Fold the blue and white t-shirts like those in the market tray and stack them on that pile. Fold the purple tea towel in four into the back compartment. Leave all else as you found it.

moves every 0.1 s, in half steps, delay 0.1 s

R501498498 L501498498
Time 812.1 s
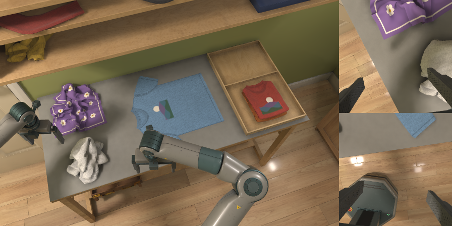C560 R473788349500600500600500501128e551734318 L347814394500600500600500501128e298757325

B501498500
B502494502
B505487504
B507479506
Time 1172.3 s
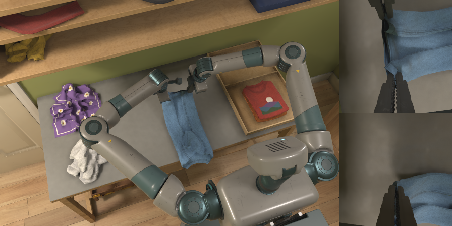C560 R513811460481596521527526407004e610729441 L482811450507596528527525407004e421740368

hold
hold
hold
hold
B498500500
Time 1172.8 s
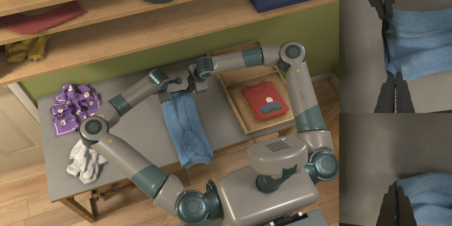C560 R513811460481596521527526407004e610729441 L482811451508596528527525407004e421740368

L503498499 B491500500
B479500500
B464500500
B452500500
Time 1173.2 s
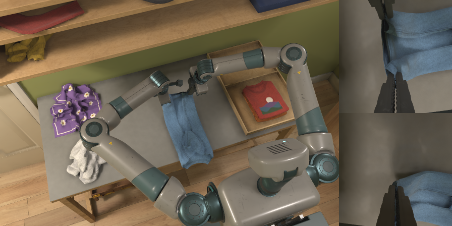C560 R515812453481596520527525407004e612729434 L484812444508596528527525407004e423740360

B442500500
B437500499
B434500499
B435500500
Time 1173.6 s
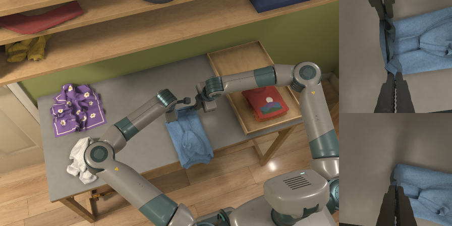C560 R523811428481596521527526407004e620729410 L492811419508596528527526407004e430740337

B439500500
B447500500
B456500500
R501502503 B468500500
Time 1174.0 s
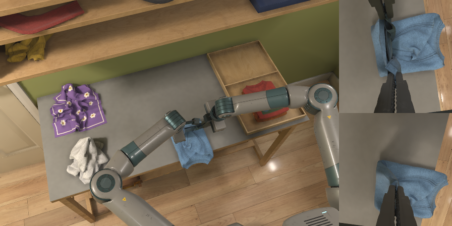C560 R530811406480596521527526407004e626729388 L498811397507596529527526407004e437740315

B482500499
hold
hold
hold
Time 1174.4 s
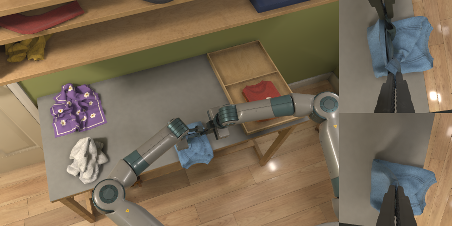C560 R531812403481596521527526407004e627729384 L499812394508596528527525407004e438740311

hold
hold
hold
hold
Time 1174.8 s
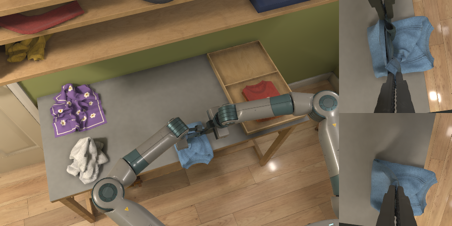C560 R531811402481596521527526407004e627729384 L500811393508596529527526407004e438740311

hold
hold
hold
hold
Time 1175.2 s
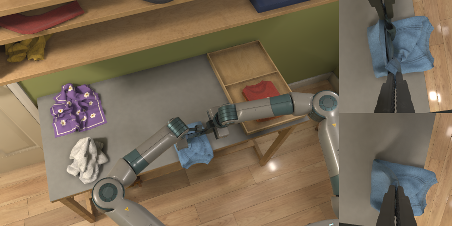C560 R531811403481596521527526407004e627729384 L500811393508596528527525407004e438740311

hold
R505504494506500501500 L504504493505500503500
R506514488512500504500 L505514487512500504500
R510526476521500507500 L508526475521500507500
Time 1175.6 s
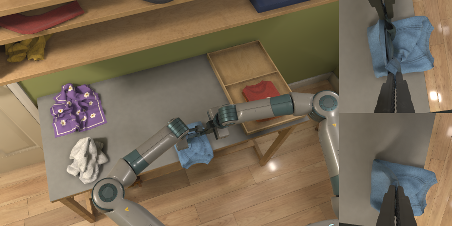C560 R531812402480595523527528408004e628729384 L500812393507595530527527408004e437740310

R514534469529500508500 L512536468529500508500
R515542463536500509500 L515542463536500509500
R515546463537500510500 L518546462537500510500
R515548463536498512500 L517548464537500510500
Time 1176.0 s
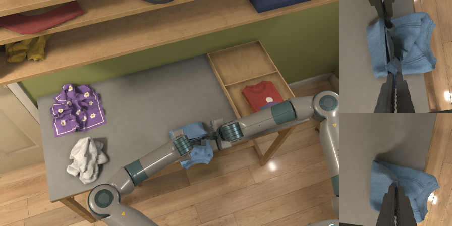C560 R533819397476589540525545414004e628730384 L501819388502588547525545414004e433746305

R513548466536498512500 L516550465537500510500
R513550466535498511500e468554506 L515550467537500510500
R512552468535500511500e463560506 L516550470537500510500
R509552469535500511500e455568504 L516550470535500511500e500582496
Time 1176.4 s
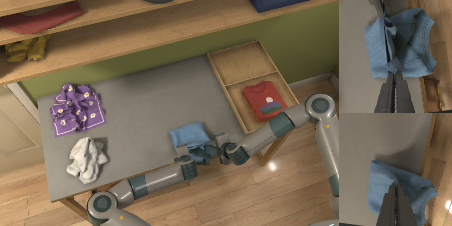C560 R535827392471578556523562425004e624737385 L503827382497577563522562425004e431757303

R510554472535500511500e454578501 L513554471535500511500e505584496
R510554472535500511500 L512552472535500511500e506590492
R511554474533500510500 L513552475535500511500e507594490
R509546478528500510500 L511544479529500508500
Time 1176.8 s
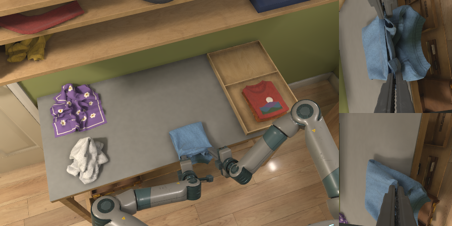C560 R536836388467564569519577438004e617750385 L505836378493564577518576438004e432771302

R507534483523500508500 L508534484524500506500
R506520489 L506520492
hold
R504502497
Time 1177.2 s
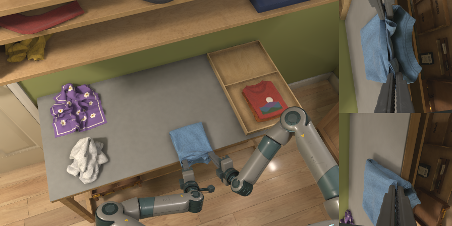C560 R537841385465556575516583446004e612758384 L506841376492555583516583446004e433779300

hold
hold
hold
R503498499500500500510 L501496498502500501510
R500492504 L501492503
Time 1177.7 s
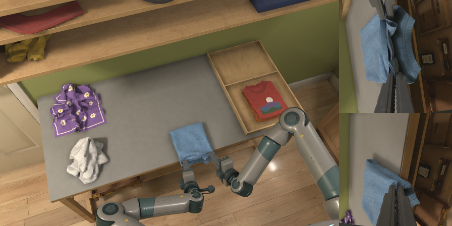C560 R537841385465556575516583446007e612758384 L506841376492555583516583446004e433780300

R501486507500500500527 L499488506501500503530
R501480503502500501500 L502480501
R506478489502500501509 L506478489502500501509
R514478460 L514478460502500501500
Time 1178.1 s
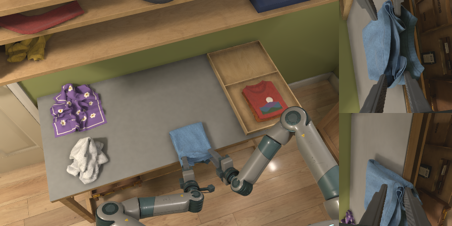C560 R537839386465555576516583447043e613757384 L506839377491555583516583447043e433779300

R521482439504500502528 L521482439504500502528
R520492440e471520492 L520492440504500502500e503522495
R515506458505502503526e473524491 L515506458504500502525e504522497
R507522481 L507522481504500502500e505522498
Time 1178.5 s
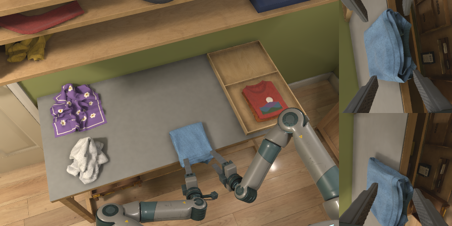C560 R539837377464554576515584448098e609759383 L508837368491553584515584448097e433782299

R505536496504500502517 L505536496504500502517e506528497
R499550511e479514493 L500550509e506528497
R496558521503500499507e465496489 L494558520502500501508e506526497
R493558526e454486485 L493556526
